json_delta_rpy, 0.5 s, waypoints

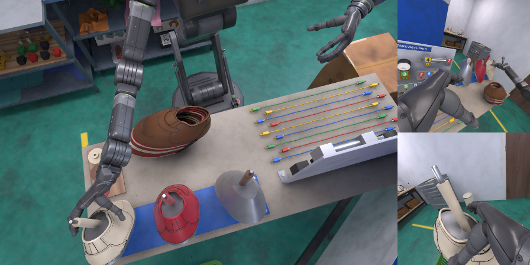R 690 -600 239, 83 -7 -55, -5 -100 5, 96, tips 15 -22 117, 21 116 118, 4 117 119, -13 118 115, -28 113 96. L 393 217 378, -19 -83 -53, -96 26 -7, 96, tips 16 12 123, 21 -102 125, 3 -106 126, -13 -107 122, -27 -102 104. Base. Camera 808 -312 993, -37 10 -92, 33 94 -2

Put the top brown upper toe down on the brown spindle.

{"right": {"position": {"x": -109.9, "y": 134.2, "z": 17.1}, "rotation": {"roll": -1.0, "pitch": 22.4, "yaw": 25.2}, "thumb": {"thumb_x": -1.0, "thumb_y": -1.1, "thumb_z": 0.3}, "index": {"index_x": 0.1, "index_y": 0.1, "index_z": 0.0}, "middle": {"middle_x": -0.2, "middle_y": 0.1, "middle_z": 0.1}, "ring": {"ring_x": 0.0, "ring_y": -0.1, "ring_z": 0.2}, "little": {"little_x": 0.0, "little_y": 0.1, "little_z": -0.1}}, "left": {"position": {"x": -1.6, "y": -0.3, "z": 0.5}, "rotation": {"roll": 0.0, "pitch": -0.1, "yaw": 0.0}, "thumb": {"thumb_x": -0.4, "thumb_y": -0.6, "thumb_z": 0.4}, "index": {"index_x": 0.3, "index_y": -3.2, "index_z": -0.7}, "middle": {"middle_x": 0.0, "middle_y": -0.2, "middle_z": 0.0}, "ring": {"ring_x": 0.2, "ring_y": 0.9, "ring_z": -0.1}, "little": {"little_x": -0.6, "little_y": -2.8, "little_z": -1.8}}}
